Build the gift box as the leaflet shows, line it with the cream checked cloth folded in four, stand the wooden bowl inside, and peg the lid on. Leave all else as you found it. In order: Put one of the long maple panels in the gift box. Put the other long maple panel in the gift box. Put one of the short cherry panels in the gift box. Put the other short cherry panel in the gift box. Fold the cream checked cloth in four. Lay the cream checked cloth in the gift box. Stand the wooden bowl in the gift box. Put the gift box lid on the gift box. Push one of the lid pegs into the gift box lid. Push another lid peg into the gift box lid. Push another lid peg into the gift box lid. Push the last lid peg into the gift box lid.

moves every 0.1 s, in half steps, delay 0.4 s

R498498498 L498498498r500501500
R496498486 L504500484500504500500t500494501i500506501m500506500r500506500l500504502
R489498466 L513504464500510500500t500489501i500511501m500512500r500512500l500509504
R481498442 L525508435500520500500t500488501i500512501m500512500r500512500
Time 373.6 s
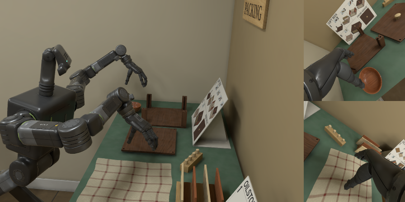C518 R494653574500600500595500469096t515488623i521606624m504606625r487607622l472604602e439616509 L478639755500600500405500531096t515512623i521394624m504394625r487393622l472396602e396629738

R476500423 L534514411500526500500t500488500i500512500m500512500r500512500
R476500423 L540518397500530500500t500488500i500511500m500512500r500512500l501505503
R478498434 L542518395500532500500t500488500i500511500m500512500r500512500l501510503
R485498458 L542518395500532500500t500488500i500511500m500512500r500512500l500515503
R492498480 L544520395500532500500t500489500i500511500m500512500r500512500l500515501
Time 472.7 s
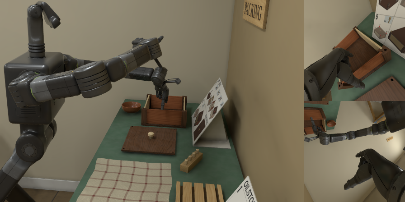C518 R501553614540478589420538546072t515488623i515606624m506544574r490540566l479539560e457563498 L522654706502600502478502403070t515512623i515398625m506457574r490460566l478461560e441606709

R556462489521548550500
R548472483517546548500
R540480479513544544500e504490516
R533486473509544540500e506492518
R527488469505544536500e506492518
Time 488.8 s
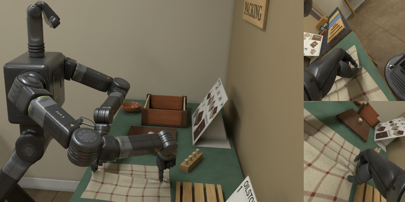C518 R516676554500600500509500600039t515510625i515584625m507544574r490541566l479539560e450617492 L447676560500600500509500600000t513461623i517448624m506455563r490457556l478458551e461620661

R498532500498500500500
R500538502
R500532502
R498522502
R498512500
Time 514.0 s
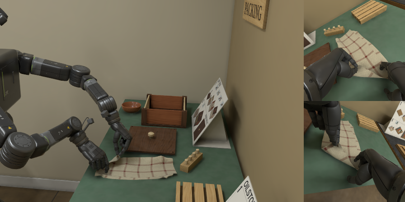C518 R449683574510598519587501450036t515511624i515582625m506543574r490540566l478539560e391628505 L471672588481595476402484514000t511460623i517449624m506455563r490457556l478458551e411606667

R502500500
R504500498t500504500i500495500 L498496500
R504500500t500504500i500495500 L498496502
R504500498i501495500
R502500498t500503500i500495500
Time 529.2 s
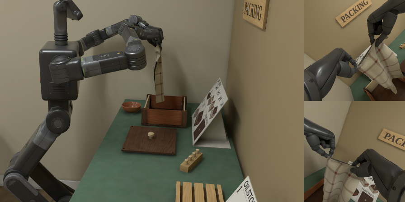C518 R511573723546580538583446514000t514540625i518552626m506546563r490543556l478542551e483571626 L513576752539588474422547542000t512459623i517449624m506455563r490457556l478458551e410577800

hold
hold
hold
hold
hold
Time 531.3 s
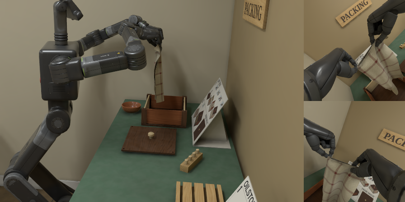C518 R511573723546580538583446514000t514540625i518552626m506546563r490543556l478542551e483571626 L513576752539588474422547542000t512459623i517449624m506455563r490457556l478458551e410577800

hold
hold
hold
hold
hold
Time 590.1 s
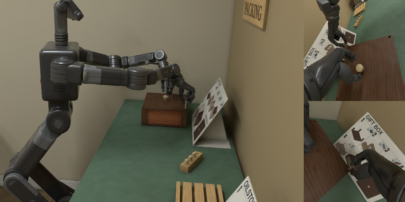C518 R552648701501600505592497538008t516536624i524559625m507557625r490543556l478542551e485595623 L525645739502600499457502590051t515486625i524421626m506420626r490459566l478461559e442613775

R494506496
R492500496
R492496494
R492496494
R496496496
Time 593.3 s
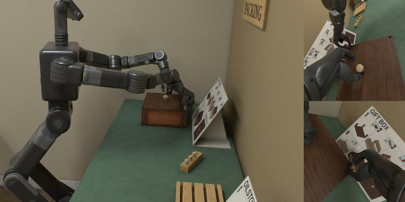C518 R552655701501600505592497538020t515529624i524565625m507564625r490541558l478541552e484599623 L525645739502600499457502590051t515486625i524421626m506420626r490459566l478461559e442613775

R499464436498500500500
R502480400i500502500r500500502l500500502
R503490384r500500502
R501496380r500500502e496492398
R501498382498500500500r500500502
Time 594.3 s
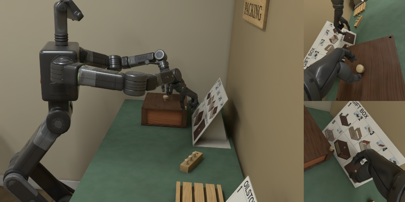C518 R552647670502600504592497538027t515526624i524568625m507568625r490540566l478540559e484593596 L525644739502600499457502590051t515486625i524421626m506420626r490459566l478461559e442613775

R501520386e466498433
R501526388498500500500
R501532390498500502500
R502534392
R502534392498500500500
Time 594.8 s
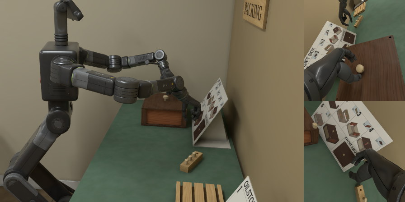C518 R552651638501600502592498538027t515526624i524568625m507568625r490540566l478540559e475593571 L525644739502600499457502590051t515486625i524421626m506420626r490459566l478461559e442613775

R502536394
R502536394498500500500
R500538414498500500500e479508478
R499544448
R498538480
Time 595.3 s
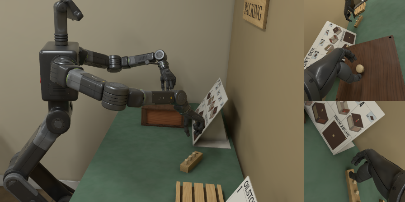C518 R553660611500600501592499538027t515526624i524568625m507568625r490540566l478540559e465597558 L525645739502600499457502590051t515486625i524421626m506420626r490459566l478461559e443613775

R498522496
hold
hold
hold
hold
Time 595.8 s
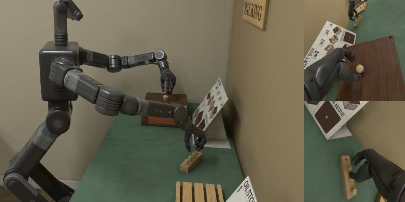C518 R553669598500600500592500538027t515526624i524568625m507568625r490540566l478540559e462600556 L525645739502600499457502590051t515486625i524421626m506420626r490459566l478461559e443612775

R500506502
R500514504498500500500
R500522506
R498520504t500502500i500498500m500498500
R498514500t500504500i500496500m500496500
Ri500496500
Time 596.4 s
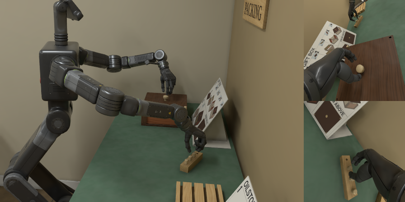C518 R553670598500600500592500538027t515526624i524568625m507568625r490540566l478540559e463600556 L525644739502600499457502590051t515486625i524421626m506420626r490459566l478461559e443612775

R498500500t500503500i500495500m500496500
Rt500503500i500495500m500496500
R498500502i500495500m500496500
Rt500503500i500495500m500496500
Rt500503500i500495500m500496500
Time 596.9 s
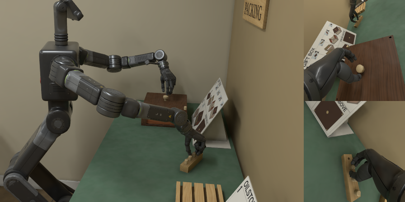C518 R553674599500600499592500538019t515530624i524563625m507564625r490540566l478540559e463602557 L525644739502600499457502590051t515486625i524421626m506420626r490459566l478461559e443612775

R498496500t500503500i500495500m500496500
Rt500501500i500499500m499500500
Rt500507498i499497499m499498499r500500498l501500499
Rt501512496i498495497m499496497r500500497l501500497
Rt501513495i498494497m500494497
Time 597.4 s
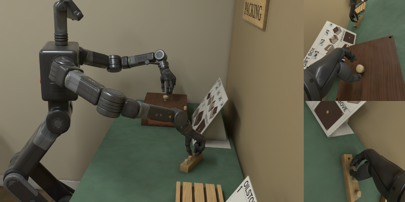C518 R553674599500600499592500538011t515532624i524557626m507559625r490540566l478540559e464602558 L525645739502600499457502590051t515486625i524421626m506420626r490459566l478461559e442612775

Rt501513496i499493497m500493497r500500497l500500497
Rr500500497
Rr500500497l500500498
Ri498493498r500500497l501501498
R498494500
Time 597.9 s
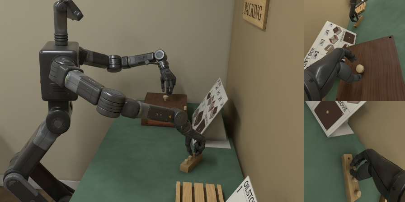C518 R553674599500600499592500538008t515535623i523556625m506558624r490540563l479540557e463602558 L525644739502600499457502590051t515486625i524421626m506420626r490459566l478461559e442612775

R498476500r500501497l500501498
R496452502
R492426510
R485414522r499501499l500501498
R467430553e496468490
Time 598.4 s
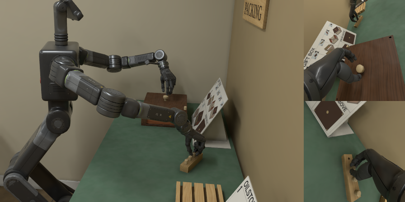C518 R553674599500600499592500538007t515535624i524556625m506558625r491540559l479541554e463602558 L525645739502600499457502590051t515486625i524421626m506420626r490459566l478461559e442612775

R450458583e504478500
R440478601r500501499e508490508
R438480605e514498516
R438480603e518496520
R436482601e525498527
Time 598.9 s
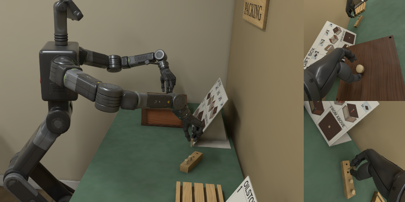C518 R549658606500600499592500538007t515535624i524555625m506558625r490541557l478542551e462596554 L525644739502600499457502590051t515486625i524421626m506420626r490459566l478461559e442612775

R436482601e527500531
R436482603e531502539
R438482603e535502547
R438482603e539500559
R438482601e540500565
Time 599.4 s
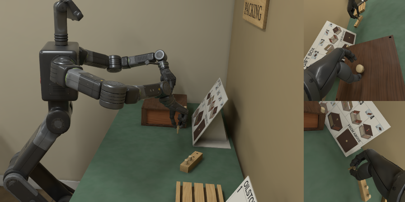C518 R533653634501600499592500538007t515535624i524555625m506558625r490542556l478542551e467594560 L525645739502600499457502590051t515486625i524421626m506420626r490459566l478461559e443613775

R436480601e540500573
R436480601502500502500e538502579
R438480601e536498587
R438482601
R436482603
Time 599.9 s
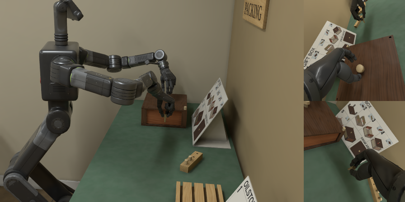C518 R520650658500600499592500538007t515535624i524555625m506558625r490542556l478542551e474594570 L525644739502600499457502590051t515486625i524421626m506420626r490459566l478461559e443612775

R436482603
R438482599e516492606
R438484597
R444486589
R457504565
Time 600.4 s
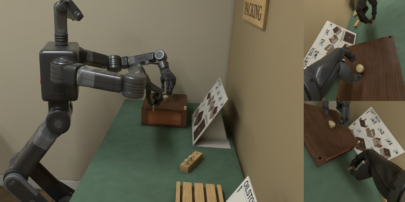C518 R505645684500600500592500538007t515535624i524555625m506558625r490542556l478542551e483594592 L525645739502600499457502590051t515486625i524421626m506420626r490459566l478461559e443613775

R475522537
R490522510
hold
hold
R498498498
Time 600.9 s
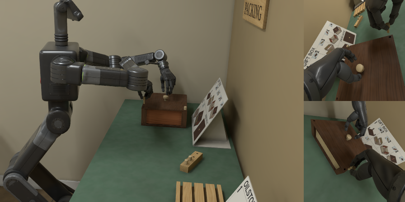C518 R492645707499600500593501538007t515535624i524555625m506558625r490542556l478542551e485595619 L525645739502600499457502590051t515486625i524421626m506420626r490459566l478461559e443613775

hold
R498500500496500498500
R500504502490500498500
R500506504488500498500
hold
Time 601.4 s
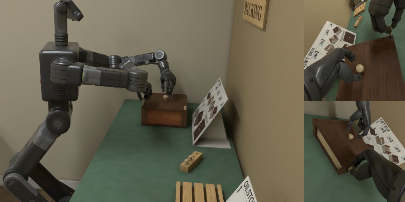C518 R492646707499600500592501538007t515535624i524555625m506558625r490542556l478542551e485596619 L525645739502600499457502590051t515486625i524421626m506420626r490459566l478461559e443613775

hold
hold
hold
hold
hold
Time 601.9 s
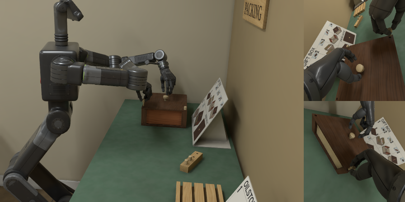C518 R492647708500600494592502538007t515535624i524555625m506558625r490542556l478542551e485595623 L525645739502600499457502590051t515486625i524421626m506420626r490459566l478461559e443613775

R500498496
hold
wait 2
R498500498
R498504496502500502500
R500508496
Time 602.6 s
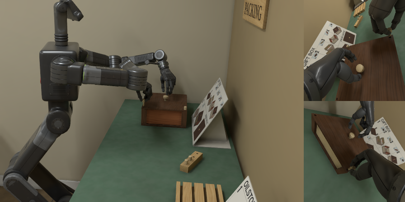C518 R492647707500600494592502538007t515535624i524555625m506558625r490542556l478542551e485595622 L525645739502600499457502590051t515486625i524421626m506420626r490459566l478461559e443613775

R500508496502500502500
R500508498
R498510498
R498510498
R498508498
R500508498
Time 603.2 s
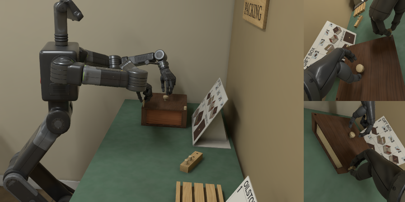C518 R492649707499600495592503538007t515535624i524555625m506558625r490542556l478542551e485597622 L525645739502600499457502590051t515486625i524421626m506420626r490459566l478461559e443613775

R500508498
R498508498
R498508498
R498510498
R500510498e500498498
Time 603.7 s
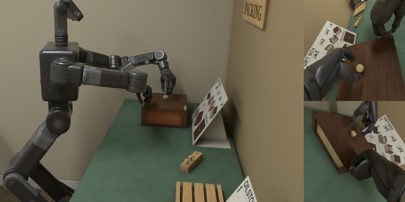C518 R493652707499600495592503538007t515535624i524555625m506558625r490542556l478542551e485598622 L525645739502600499457502590051t515486625i524421626m506420626r490459566l478461559e443613775

R500506498
hold
R498500496
hold
hold
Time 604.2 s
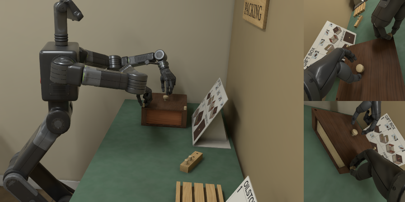C518 R493655707499600495592503538007t515535624i524555625m506558625r490542556l478542551e485599622 L525644739502600499457502590051t515486625i524421626m506420626r490459566l478461559e443613775

Rt501509498i499495498m500494498r500501500
Rt500503499i500498499m500498499
Rt500499500i500501500m500501500r500499500
Ri500502500m500502500r500499500
Rt500499500i500502500m500502500
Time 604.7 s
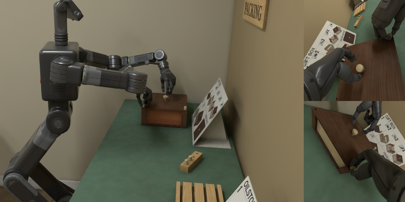C518 R493655707499600495592503538007t515535624i524555625m506558625r490542556l478542551e485599622 L525645739502600499457502590051t515486625i524421626m506420626r490459566l478461559e443613775

Rt500498500i500502500m500502500
Rt500494500i500507500m500505500r500500501l500499501
Ri499509500m500505500r500498503l501497503
Rt500497500i500506500r500499506l500499504
Rr500499504l500499503
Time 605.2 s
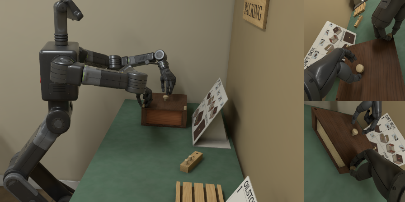C518 R493655707499600495592503538011t515533624i524557625m506560625r490542556l478542551e485599622 L525645739502600499457502590051t515486625i524421626m506420626r490459566l478461559e443613775

R498494498l500499505
R500474498r500500502
R504456490t500498500i500502500m500502500l501500504
R519460460r500500502
R534484423r500500502
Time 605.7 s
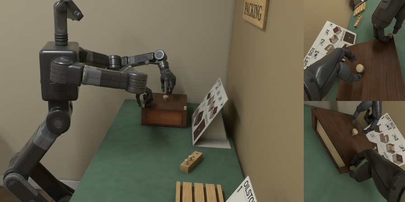C518 R493655707499600495592503538023t515527624i524566625m506565625r490540561l478540555e485599622 L525645739502600499457502590051t515486625i524421626m506420626r490459566l478461559e443613775

R548500399502500500500r500500502e502498396
R550510393r500500502e495498388
R550512395e487500390
R550514397e482500394
R552512395502500500500e474498395
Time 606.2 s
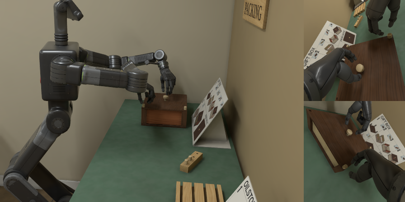C518 R497649698499600495592503538027t515526624i524567625m506567625r490540564l479539559e485596608 L525645739502600499457502590051t515486625i524421626m506420626r490459566l478461559e443613775

R550514395e468498399
R550512393
R550514395
R552514393
R550512397502500500500
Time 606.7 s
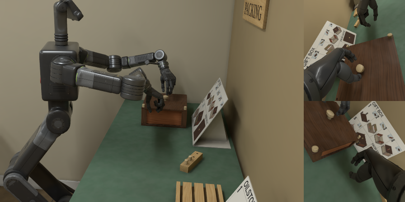C518 R510653671499600497592502538027t515526624i524567625m506567625r490540566l479539560e480596581 L525645739502600499457502590051t515486625i524421626m506420626r490459566l478461559e442613775

R550512395e456490433
R550512395
R550512397502500498500
R550512399
R550512397
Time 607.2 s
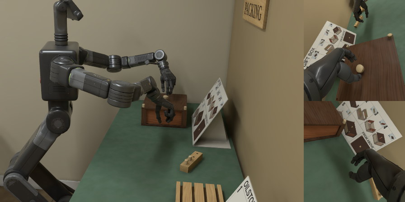C518 R522656645499600498592502538027t515526624i524567625m506567625r490540566l479539560e469595562 L525645739502600499457502590051t515486625i524421626m506420626r490459566l478461559e443613775

R550510397
R550512397e477494479
R550512397502500500500e486496486
R550512399e488500490
R544516407e496510498
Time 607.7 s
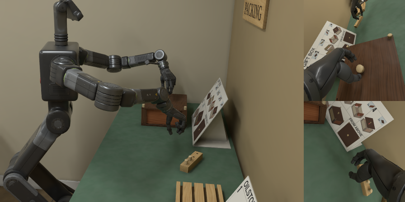C518 R534660621499600499592501538027t515526624i524568625m506567625r490540566l479539560e461595553 L525644739502600499457502590051t515486625i524421626m506420626r490459566l478461559e443613775

R530528433e502514504
R515536464e506516508
R504528488
hold
R498498502500500498500
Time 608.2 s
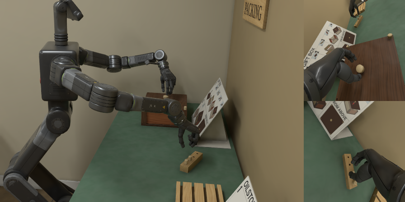C518 R547664593499600500592501538027t515526624i524568625m506567625r490540566l479539560e457596550 L525644739502600499457502590051t515486625i524421626m506420626r490459566l478461559e443612775

R498496502
hold
hold
hold
R498496506
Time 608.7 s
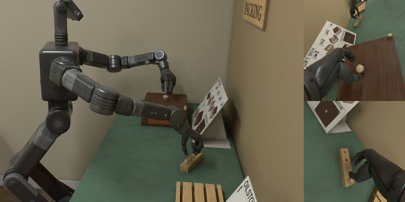C518 R548669590499600500592500538027t515526624i524568625m506567625r490540566l479539560e458597551 L525644739502600499457502590051t515486625i524421626m506420626r490459566l478461559e443613775

hold
hold
hold
R494506502
R492516502
R494524500
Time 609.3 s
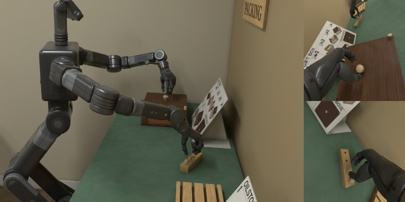C518 R549669591500600500592500538027t515526624i524568625m506567625r490540566l479539560e458597551 L525644739502600499457502590051t515486625i524421626m506420626r490459566l478461559e443613775

R498520500t500502500i500498500m500498500
R498512500t500504500i500495500m500496500
R498506502m500496500
Rt500503500i500495500m500496500
R498500502t500503500i500495500m500496500
Rt500503500i500495500m500496500
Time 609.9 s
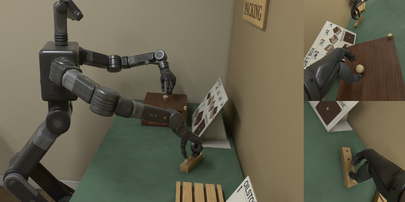C518 R548673591500600500592500538026t515526624i524567625m506567625r490540566l479539560e458599552 L525644739502600499457502590051t515486625i524421626m506420626r490459566l478461559e443613775

Rt500503500i499495500m500496500
Rt500503500i499495500m500495500
Rt500504500i500495500m500498500
Rt500501500i500499500
Rt501506498i499498498m500497498r500500499l500500499
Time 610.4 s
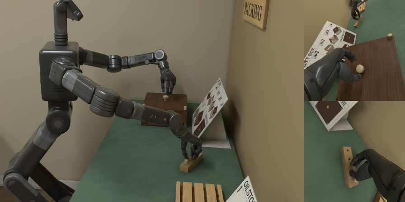C518 R548675591500600500592500538014t515531624i524559625m506560625r490540566l479539560e458599552 L525644739502600499457502590051t515486625i524421626m506420626r490459566l478461559e443613775

Rt501512496i498496497m500494497r500500497l500500497
Rt501514496i499494498m500493497
Ri499494498r500500497l501500497
Ri499493498m499493497r500500497l501501498
Rt501512496l501501498
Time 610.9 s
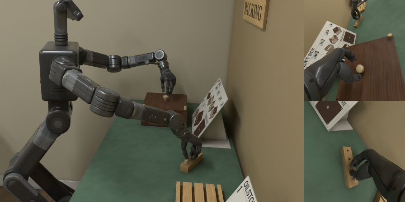C518 R548675591500600500592500538010t515532624i524556626m506558625r490540566l479539559e458599552 L525644739502600499457502590051t515486625i524421626m506420626r490459566l478461559e443613775

Rr500500497l500500498
hold
Rr500501497l500500498 Le506514488
Le507532476
Le511540468
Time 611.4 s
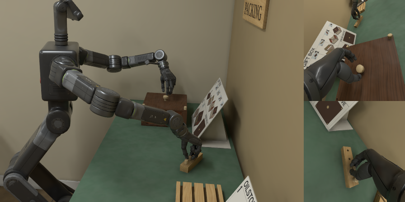C518 R548675591500600500592500538007t515534624i524555625m506558625r491540561l479540555e458599552 L525644739502600499457502590051t515486625i524421626m506420626r490459566l478461559e443613775

Rr499501499l500501499 Le511540464
R498496500 Le515536460
Le515532458
Rr500501499l500501499 Le515530456
Le517526454
